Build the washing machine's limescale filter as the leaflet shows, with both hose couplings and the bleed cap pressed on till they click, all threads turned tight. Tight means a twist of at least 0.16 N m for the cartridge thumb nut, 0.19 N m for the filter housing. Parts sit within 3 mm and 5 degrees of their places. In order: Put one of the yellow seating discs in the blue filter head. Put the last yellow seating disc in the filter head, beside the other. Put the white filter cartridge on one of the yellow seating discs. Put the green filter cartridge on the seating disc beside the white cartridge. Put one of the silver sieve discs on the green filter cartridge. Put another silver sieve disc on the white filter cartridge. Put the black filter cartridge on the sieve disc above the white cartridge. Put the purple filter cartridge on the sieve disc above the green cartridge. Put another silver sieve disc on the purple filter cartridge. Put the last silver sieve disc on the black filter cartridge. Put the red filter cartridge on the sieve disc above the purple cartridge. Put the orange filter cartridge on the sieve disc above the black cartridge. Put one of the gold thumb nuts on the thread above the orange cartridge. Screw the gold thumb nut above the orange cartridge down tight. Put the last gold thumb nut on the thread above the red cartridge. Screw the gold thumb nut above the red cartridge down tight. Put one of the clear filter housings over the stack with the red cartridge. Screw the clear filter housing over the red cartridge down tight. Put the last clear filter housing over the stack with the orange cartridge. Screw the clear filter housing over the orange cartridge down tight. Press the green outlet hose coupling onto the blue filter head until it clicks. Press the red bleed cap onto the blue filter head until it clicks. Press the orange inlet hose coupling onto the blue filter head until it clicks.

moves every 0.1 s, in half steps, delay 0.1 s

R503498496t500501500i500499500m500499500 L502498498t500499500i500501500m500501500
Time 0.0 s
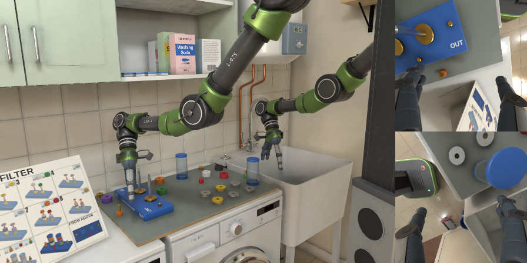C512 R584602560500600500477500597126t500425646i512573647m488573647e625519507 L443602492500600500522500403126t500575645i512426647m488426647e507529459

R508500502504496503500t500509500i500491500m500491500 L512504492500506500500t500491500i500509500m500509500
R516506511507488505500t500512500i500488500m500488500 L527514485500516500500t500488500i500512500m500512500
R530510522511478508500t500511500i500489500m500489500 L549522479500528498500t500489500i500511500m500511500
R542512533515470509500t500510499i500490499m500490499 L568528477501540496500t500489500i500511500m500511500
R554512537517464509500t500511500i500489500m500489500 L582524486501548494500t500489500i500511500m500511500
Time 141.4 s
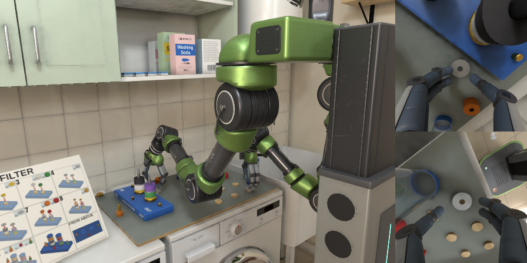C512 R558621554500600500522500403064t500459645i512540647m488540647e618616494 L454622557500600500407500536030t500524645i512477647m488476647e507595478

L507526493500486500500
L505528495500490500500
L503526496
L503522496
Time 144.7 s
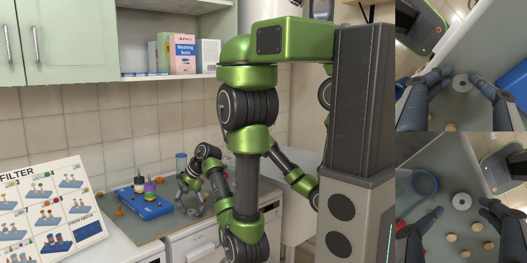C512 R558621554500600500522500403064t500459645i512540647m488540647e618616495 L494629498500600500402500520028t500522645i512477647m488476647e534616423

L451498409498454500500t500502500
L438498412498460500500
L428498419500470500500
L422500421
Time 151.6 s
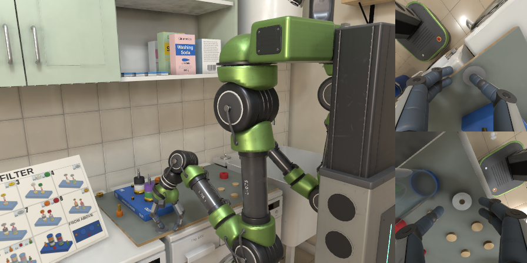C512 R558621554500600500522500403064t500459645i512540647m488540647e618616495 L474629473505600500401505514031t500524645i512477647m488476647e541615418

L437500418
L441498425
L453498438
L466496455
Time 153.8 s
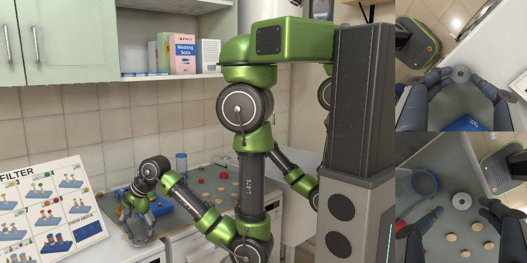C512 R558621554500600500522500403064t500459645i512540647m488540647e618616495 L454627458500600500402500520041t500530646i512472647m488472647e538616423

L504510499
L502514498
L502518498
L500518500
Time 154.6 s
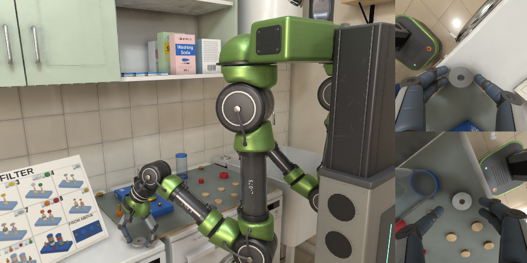C512 R558621554500600500522500403064t500459645i512540647m488540647e618616495 L454631458500600500402500520048t500533646i512468647m488468647e540616422

hold
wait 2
Lt500495500i500505500m500505500
hold
Lt500495500i500505500m500506500
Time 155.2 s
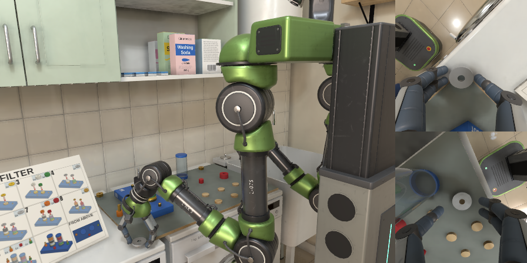C512 R558621554500600500522500403064t500459645i512540647m488540647e618616495 L454631458500600500402500520044t500531646i512470647m488470647e540616422

Lt500495500i500505500m500506500
Lt500499500i500505500m500501500
Li500505500
Lt500492498i500505499m500507498
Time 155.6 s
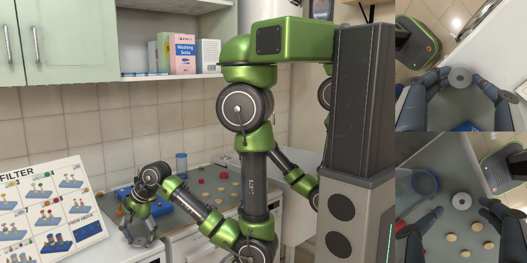C512 R558621554500600500522500403064t500459645i512540647m488540647e618616495 L454631458500600500402500520038t500529646i512474647m488473647e540616422

Lt500483495i500510497m500513496
Lt500482494i500510496m500514496
Li500511497
Lt500485495m500514496
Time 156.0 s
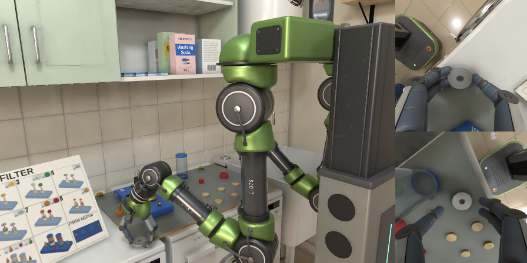C512 R558621554500600500522500403064t500459645i512540647m488540647e618616495 L454631458500600500402500520035t500526645i512475646m488474647e540616422

Li500511497
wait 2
L500496500
L500492500
L502484500
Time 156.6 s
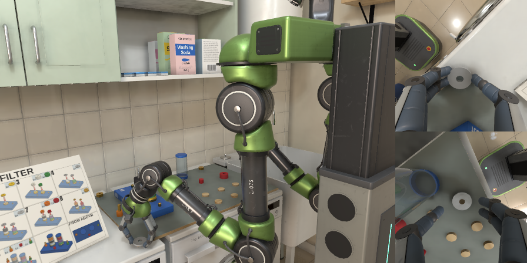C512 R558621554500600500522500403064t500459645i512540647m488540647e618616495 L454631458500600500402500520035t500526645i512475646m488474647e540616422

L502476502
L503468507
L504462513
L505464517
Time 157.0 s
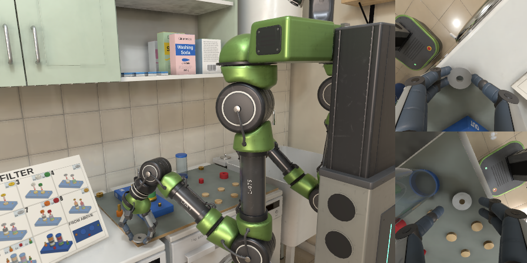C512 R558621554500600500522500403064t500459645i512540647m488540647e618616495 L454627459500600500402500520035t500526645i512475646m488474647e538616423

L504468519
L503476515
hold
hold
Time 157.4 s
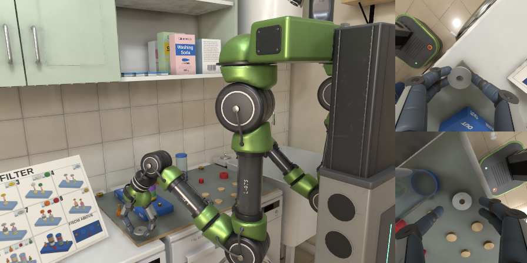C512 R558621554500600500522500403064t500459645i512540647m488540647e618616495 L455623462500600500402500520035t500526645i512475646m488474647e534616425

hold
hold
L500484518500502500500
L500470541500506500500
L499450575500510500500
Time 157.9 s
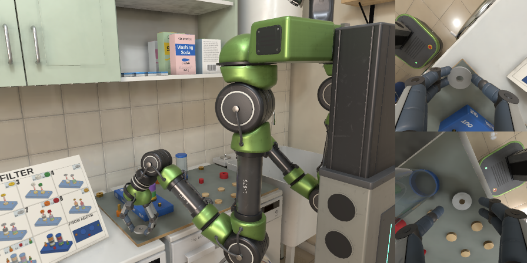C512 R558621554500600500522500403064t500459645i512540647m488540647e618616495 L455622463500600500402500520035t500526645i512475646m488474647e532616426

L498438602500514500500
L497426620500516500500
L499422630500516500500
L498420632500518500500
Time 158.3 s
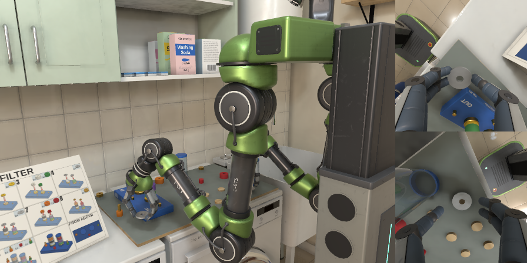C512 R558621554500600500522500403064t500459645i512540647m488540647e618616495 L454613478500600500404500527035t500526645i512475646m488474647e520615436

L500418635502518500500
L500418633502518500500
L500420635502518500500
L498430632500518500500
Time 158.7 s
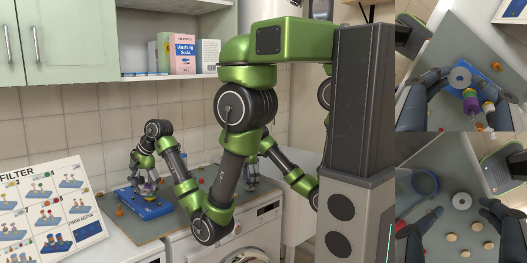C512 R558621554500600500522500403064t500459645i512540647m488540647e618616495 L454601498500600500407500536034t500526645i512475646m488474647e509609453

L499444628500516500500
L500468604502514500500
L501488578502510500500
L501500545t500485496i500513496m500516496
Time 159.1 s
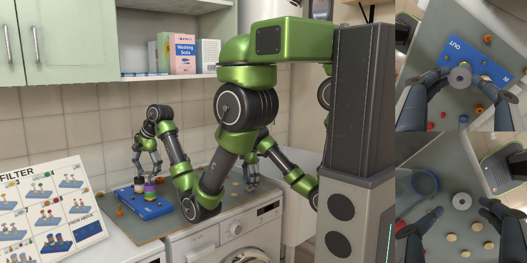C512 R558621554500600500522500403064t500459645i512540647m488540647e618616494 L454593517500600499410501544034t500526645i512475646m488474647e504602465

Lt500486496i500512496m500515496
hold
hold
hold
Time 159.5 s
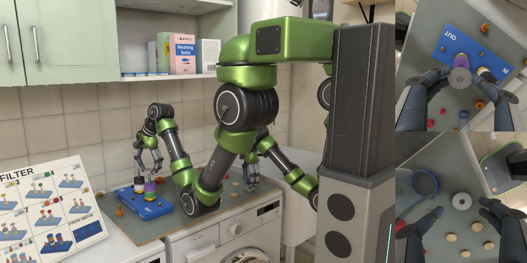C512 R558621554500600500522500403064t500459645i512540647m488540647e618616494 L454594521500600500411500545034t500526645i512475646m488474647e504602466

hold
hold
L496506497501500496500
L494512497501500494500
L494512497
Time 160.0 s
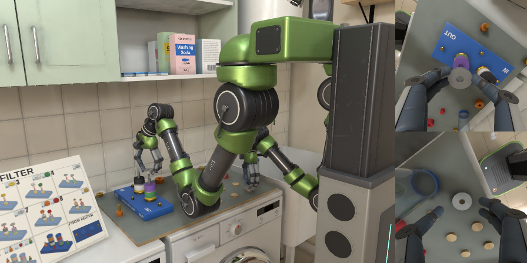C512 R558621554500600500522500403064t500459645i512540647m488540647e618616494 L454595521501600500411501545034t500526645i512476646m488474647e503602466

L497510495
L498518498
L500530498
L500548498
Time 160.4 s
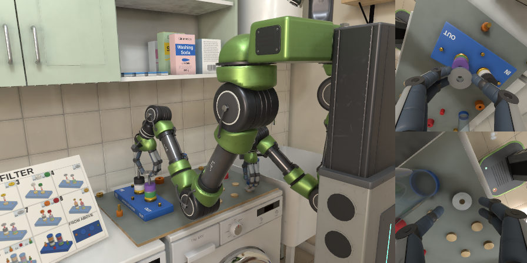C512 R558621554500600500522500403064t500459645i512540647m488540647e618616494 L453597521503600500411502545034t500526645i512476646m488474647e504602464

L502560498
L502556498
L502544498
L502526498
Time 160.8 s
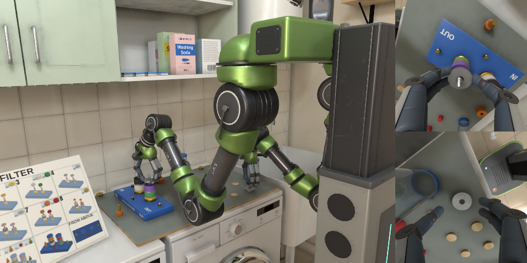C512 R558621554500600500522500403064t500459645i512540647m488540647e618616494 L453606521503600500411502545034t500526645i512476646m488474647e507605460

hold
hold
L500502498
hold
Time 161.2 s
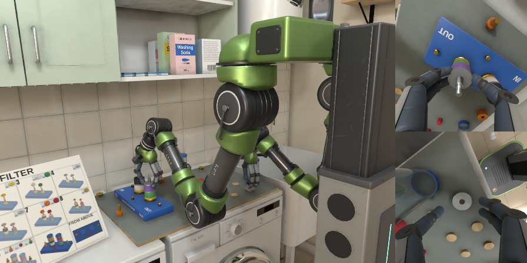C512 R558621554500600500522500403064t500459645i512540647m488540647e618616494 L453607521503600500411502545034t500526645i512476646m488474647e507606459

hold
R500518498t500504500i500496500m500496500 L500498500t500489497i500508498m500511497
R501536496t500505500i500495500m500495500 L500496500t500496499i500503499m500504499
R501546496t500505500m500495500 L502492500t500501500i500499500m500499500
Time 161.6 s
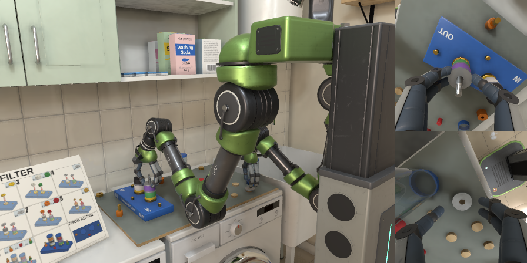C512 R558623554500600500522500403059t500461645i512538647m488538647e619616494 L453607521503600500411502545035t500526645i512475646m488473647e507606459

R503542494t500505500i500495500m500495500 L503486496t500502500i500498500m500498500
R503530496t500505500i500495500m500495500 L504470480t500503500i500497500m500497500
R502518498t500505500i500495500m500495500 L506458460t500504500i500496500m500496500
Rt500505500i500494500m500495500 L510474427500496502500t500512500i500488500m500489500
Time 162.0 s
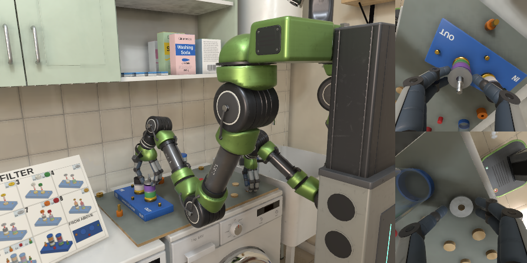C512 R558628554500600500522500403048t500467645i512533647m488533647e622616491 L453604519503600500411502545041t500530645i512472646m488470647e507605460

Rt500505500i500494500m500495500 L514506397500494502500
R500500498t500505500i500494500m500495500 L518544379499494504500
Rt500505500i500494500m500495500 L518566379499494504500
Rt500500501i500498500m500495500 L514566397i500498501
